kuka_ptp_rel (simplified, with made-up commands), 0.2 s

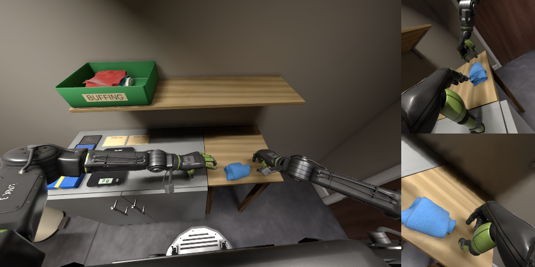R joints 8 76 -42 123 22 -40 63, 397 -302 857, 9 9 -99, 99 9 10, 20, tips 15 22 124, 15 72 125, 6 43 74, -10 40 66, -21 39 59. L joints 72 36 -109 109 54 -9 11, 374 -41 878, 8 -36 -93, -18 91 -37, 96, tips 15 12 123, 21 -101 126, 4 -106 125, -12 -106 121, -28 -102 104. Torso joints 474. Base. Camera 101 -8 1441, 67 -5 -74, -8 -100 0

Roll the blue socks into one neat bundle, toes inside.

R: PTP_REL {A1 0.06, A2 -0.26, A3 0.12, A4 1.21, A5 -0.39, A6 -1.05, A7 0.11}
R: GRIP(28.7)
R: SET_thumb({thumb_x 0.1, thumb_y -4.7, thumb_z 0.0})
R: SET_index({index_x 0.1, index_y 4.3, index_z 0.0})
